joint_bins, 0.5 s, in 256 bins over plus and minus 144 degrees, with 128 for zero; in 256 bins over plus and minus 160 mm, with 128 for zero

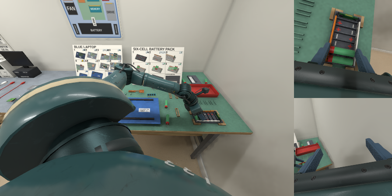R joints 30 126 -13 139 23 -12 -92, 431 -263 435, 93 35 -11, 37 -89 28, 110. L joints 70 53 -88 101 -115 40 17, 548 169 37, 49 -41 -77, -62 -78 2, 64. Torso joints 356. Base. Head 53 42. Camera 79 67 490, 44 59 -67, 80 -60 0

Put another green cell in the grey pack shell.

128 128 128 128 128 128 128 255 128 128 128 128 129 128 128 184 128 128 128 128 128 128
